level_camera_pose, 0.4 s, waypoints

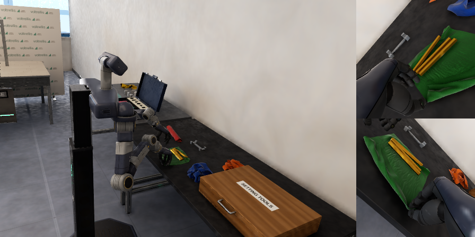R -16 915 1612, 9 99 5, 76 -10 64, 0, tips 14 38 125, 21 51 126, 4 49 126, -12 47 122, -28 49 109. L -39 878 1833, -2 100 -1, -97 -2 -24, 34, tips 15 -23 125, 21 -71 126, 4 -71 125, -12 -72 122, -28 -74 109. Base. Camera 1799, 3 35 94, 100 -8 0
R496729653509599505576490564000t500500500i500500500m500500500r500500500l500500500 L490720708498600499403498476034t500500500i500500500m500500500r500500500l500500500 B500500500

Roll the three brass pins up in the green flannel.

Rt503522492i499488496m501493496 L493725704499600500402499480034t500501500i501500501r500500499
